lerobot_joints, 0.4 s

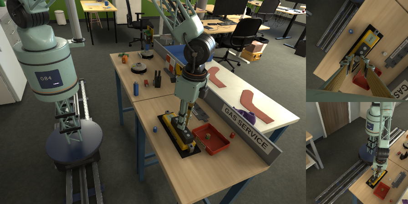R joints -38 56 80 0 44 8, 762 570 102, 1 1 -100, -50 87 0, 24. Torso joints 290. Camera 1197 209 646, -71 33 -62, 38 92 5
{"j1.pos": -37.9, "j2.pos": 56.0, "j3.pos": 79.6, "j4.pos": 0.0, "j5.pos": 44.0, "j6.pos": 7.9, "grip.pos": 14, "t1.pos": 289.6}

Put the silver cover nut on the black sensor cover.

{"j1.pos": -38.0, "j2.pos": 56.0, "j3.pos": 79.8, "j4.pos": -0.5, "j5.pos": 43.7, "j6.pos": 46.1, "grip.pos": 11, "t1.pos": 289.5}
